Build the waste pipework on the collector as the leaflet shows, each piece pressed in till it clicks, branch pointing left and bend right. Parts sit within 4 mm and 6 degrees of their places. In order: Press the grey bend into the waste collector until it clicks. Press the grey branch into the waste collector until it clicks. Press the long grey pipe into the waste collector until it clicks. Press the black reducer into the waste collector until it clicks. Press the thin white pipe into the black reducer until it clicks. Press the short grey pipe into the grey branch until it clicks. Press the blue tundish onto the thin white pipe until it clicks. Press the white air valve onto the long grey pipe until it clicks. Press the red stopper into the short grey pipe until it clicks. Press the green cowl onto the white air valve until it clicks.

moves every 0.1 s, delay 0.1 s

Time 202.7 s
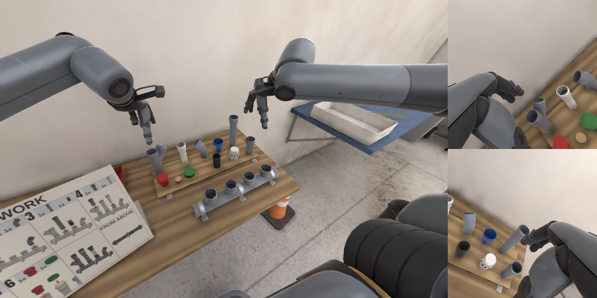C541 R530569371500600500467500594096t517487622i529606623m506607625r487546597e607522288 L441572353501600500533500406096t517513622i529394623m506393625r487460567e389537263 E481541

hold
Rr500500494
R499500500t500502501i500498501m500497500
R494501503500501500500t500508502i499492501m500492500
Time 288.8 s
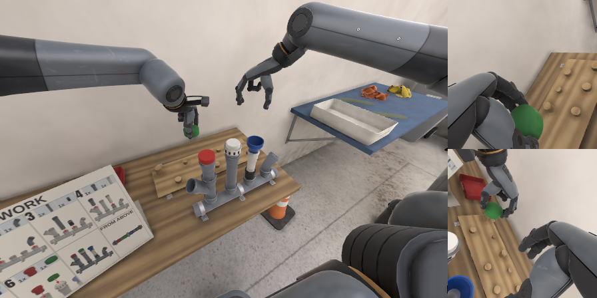C541 R525555369500600500412500547070t517503623i528590625m506590625r487540567e604522293 L476574361500600500498500400046t516484624i526422625m506421625r487458557e417507271 E481541

L537472477e517481494
L540479475e519483495
L543486473e521486497
L541496474e522489498
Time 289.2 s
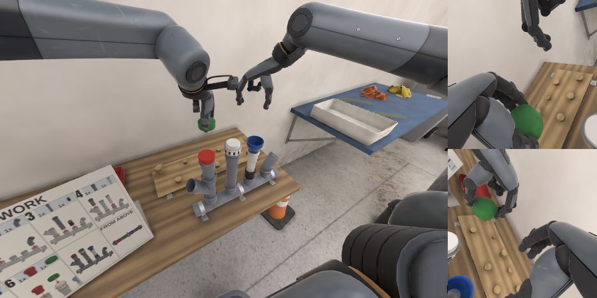C541 R525555369500600500412500547070t517503623i528590625m506590625r487540567e604522293 L493563350500600500498500400046t516484624i526422625m506421625r487458557e425500269 E481541

L538504476e522491500
L527508483e516495501
L516509490500501499500e510498501
L506506495
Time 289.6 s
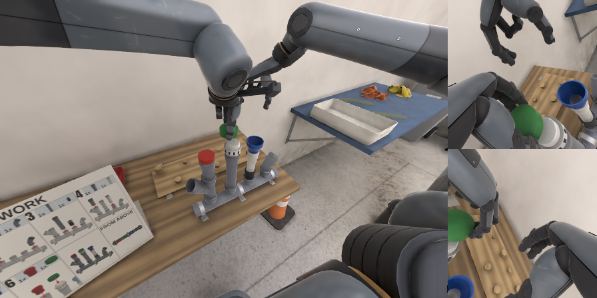C541 R525555369500600500412500547070t517503623i528590625m506590625r487540567e603522293 L507565341499600500498500400046t516484624i526422625m506421625r487458557e432497269 E481541

hold
hold
L500499500
L501500500
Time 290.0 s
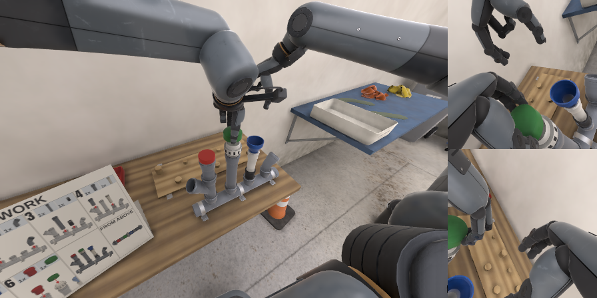C541 R525554369500600500412500547070t517503623i528590625m506590625r487540567e604522293 L508566340500600500497500400046t516484624i526422625m506421625r487458557e433497269 E481541

L501501500
L500503500499500500500
L500504500
L501506500499500499500
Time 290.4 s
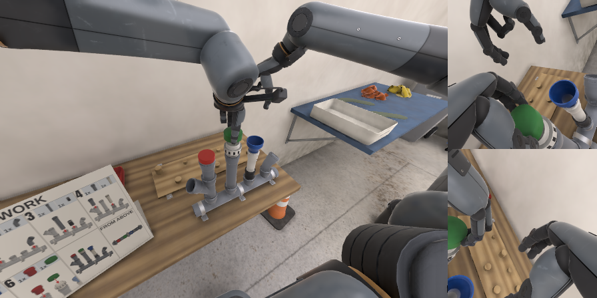C541 R525554369500600500412500547070t517503623i528590625m506590625r487540567e604522293 L508566340500600499497499400046t516484624i526422625m506421625r487458557e433498270 E481541

L501507500
L501508500499500500500
L501510500
L500512500
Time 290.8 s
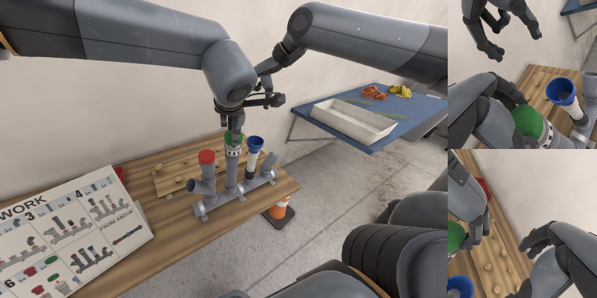C541 R525554369500600500412500547070t517503623i528590625m506590625r487540567e604522293 L509570340501600498497498400046t516484624i526422625m506421625r487458557e433499271 E481541

L500514500
L500516500
L500516500
L500520499
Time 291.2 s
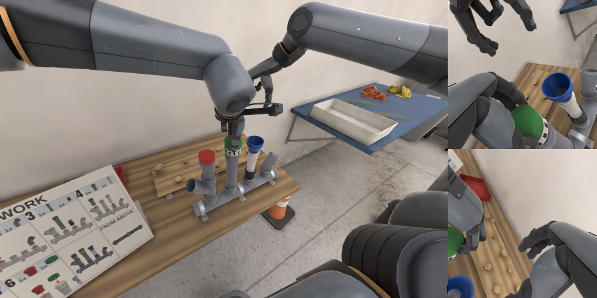C541 R525554369500600500412500547070t517503623i528590625m506590625r487540567e604522293 L509574341501600499497499400045t516485623i526423624m506422624r487458557e434500273 E481541

L500522500
hold
L500515500498500501500
L500508500
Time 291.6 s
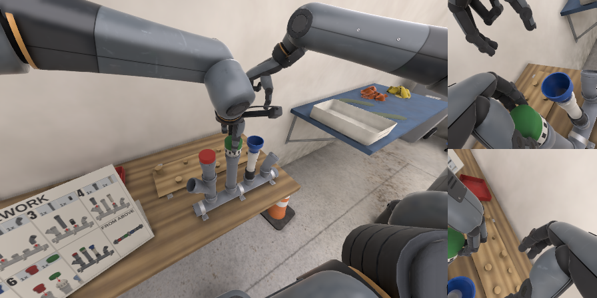C541 R525554369500600500412500547070t517503623i528590625m506590625r487540567e604522294 L509574341502600500498500400045t515485623i526424624m506422624r487458557e434500274 E481541

L500502500
L500498499
L500497499
hold
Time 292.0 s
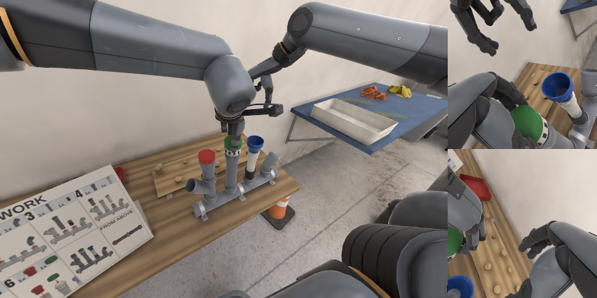C542 R525554369500600500412500547070t517503623i528590625m506590625r487540567e604522292 L509574340501600498498498400045t515485623i526424624m506422624r487458557e434500272 E481541

hold
Lt503475495i499512498m500513497
L500499500t500501500i500501500m500501500
Li500499500m500499500
L500500499t500501500i500498500m500498500
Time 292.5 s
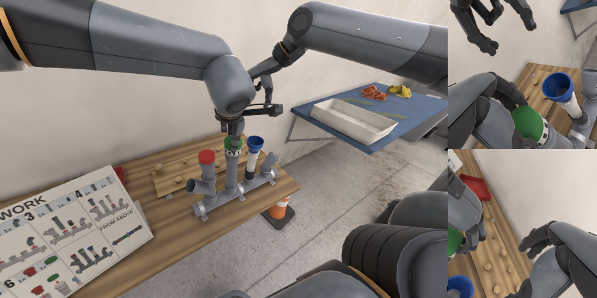C541 R525554369500600500412500547070t517503623i528590625m506590625r487540567e604522293 L509574340501600499497499400049t515488623i526423624m506421624r487458557e434500272 E481541

L500499499t500500499i500498500m500498500
L500496499t500501500i500498500m500498500
L500488499t501508500i501491500m500492500r500501503
L498479499t501511500i501484500m500485500r500501505
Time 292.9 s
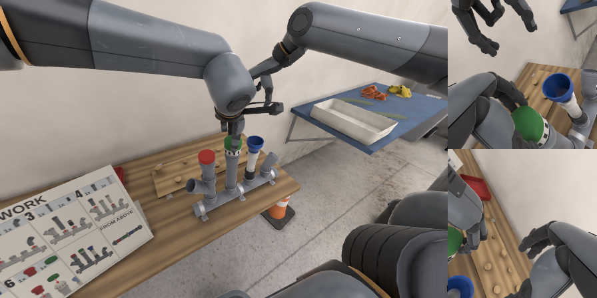C541 R525554369500600500412500547070t517503623i528590625m506590625r487540567e604522292 L509571340501600498497498400056t515491623i527419624m506417624r487458558e433499272 E481541

L494471498t501508500i501489500m500488500r500502506e494491490
L488465496t501503500i500497500m500496500r500501506
L480462492t501499500m500503500
L473464490501500501500r500500503
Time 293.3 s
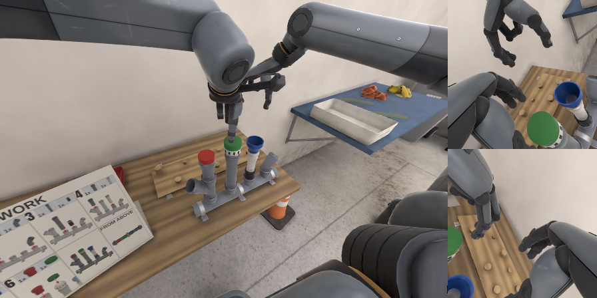C541 R525555369500600500412500547070t517503623i528590625m506590625r487540567e603522293 L504557338501600498497498400073t517498623i528409625m506408625r487460565e427496266 E481541

L469472489
L470480489
L477491492500500500500
L486498495
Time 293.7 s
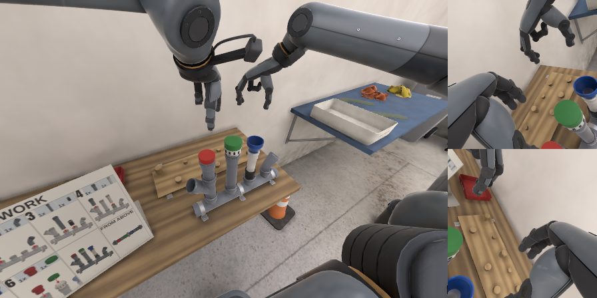C541 R525554369500600500412500547070t517503623i528590625m506590625r487540567e604522293 L492548334500600500497500400071t517497623i528410625m506410625r487460566e417494258 E481541

L494501498
hold
hold
hold
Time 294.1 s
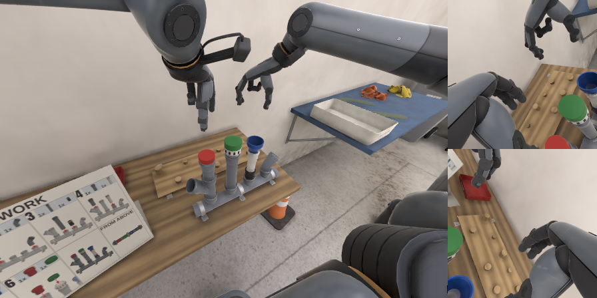C541 R525555369500600500412500547070t517503623i528590625m506590625r487540567e604522293 L490548334500600500497500400071t517497623i528410625m506410625r487460566e415495257 E481541

hold
hold
hold
hold
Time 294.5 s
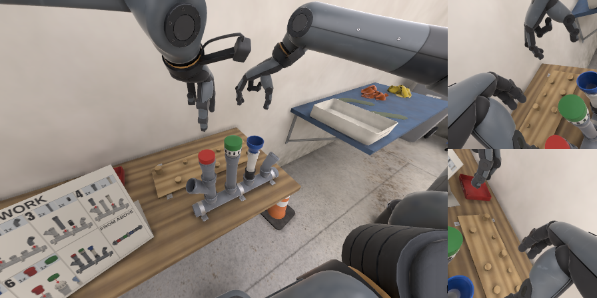C541 R525555369500600500412500547070t517503623i528590625m506590625r487540567e604522293 L490548334500600500497500400071t517497623i528410625m506410625r487460566e416495258 E481541

hold
hold
hold
hold
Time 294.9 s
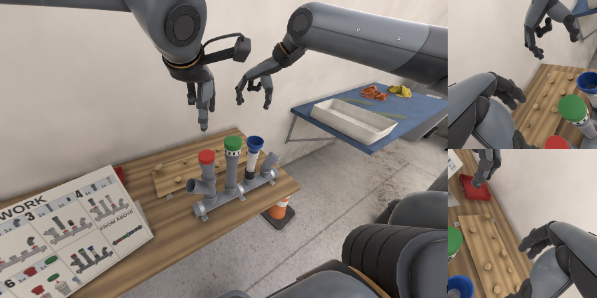C541 R525555369500600500412500547070t517503623i528590625m506590625r487540567e604522293 L490548334500600500497500400071t517497623i528410625m506410625r487460566e415495257 E481541

done
